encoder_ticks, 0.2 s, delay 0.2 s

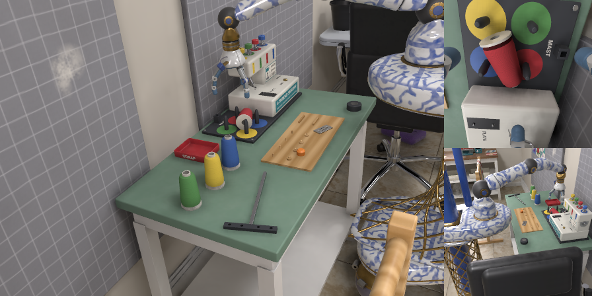R joints -16 69 18 43 -18 69 54, 651 251 899, 0 0 -100, 91 -41 0, 127, tips 0 -72 147, 62 36 147, -62 36 147. Torso joints 585. Base. Camera -97 1457 1470, 49 -71 -50, -85 -52 -10
1861,2838,2257,2538,1839,2837,2664,127,0,-72,147,62,36,147,-62,36,147,585,0,0,2048

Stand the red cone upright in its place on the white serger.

1847,2852,2228,2524,1874,2834,2830,127,0,-72,147,62,36,147,-62,36,147,585,0,0,2048
